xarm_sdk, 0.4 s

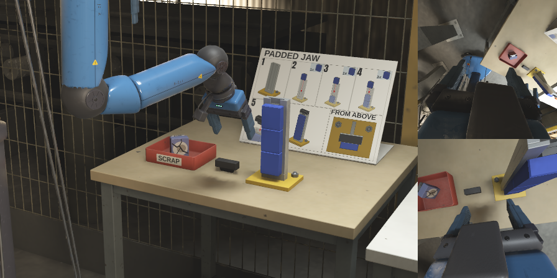R 387 -455 946, 47 -17 -86, -34 -94 1, 84. L 632 -87 1179, 0 0 -100, 0 -100 0, 94. Base. Camera -1260 -673 1460, 94 16 -31, 17 -99 0
right.set_servo_cartesian([387.4, -454.6, 946.0, 179.6, -30.1, -19.4])
right.set_gripper_position(758)
left.set_servo_cartesian([631.7, -86.9, 1179.3, -180.0, 0.0, 0.0])
left.set_gripper_position(850)
base.move(0.0, 0.0, 0.0)

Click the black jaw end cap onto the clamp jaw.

right.set_servo_cartesian([445.1, -422.4, 887.6, 180.1, -29.8, -19.6])
left.set_servo_cartesian([631.6, -87.3, 1179.3, -180.0, 0.0, 0.0])
base.move(0.0, -0.2, 0.0)
